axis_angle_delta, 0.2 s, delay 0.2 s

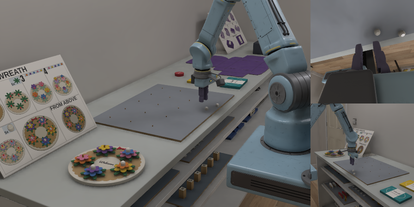R 429 -174 68, 0 0 -100, -11 -99 0, 21. Base. Camera -142 1138 563, 48 -81 -34, -86 -51 -3

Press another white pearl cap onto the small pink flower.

position: -0.3 -2.6 -1.3; rotation: 0.00 0.00 -1.00 0.5
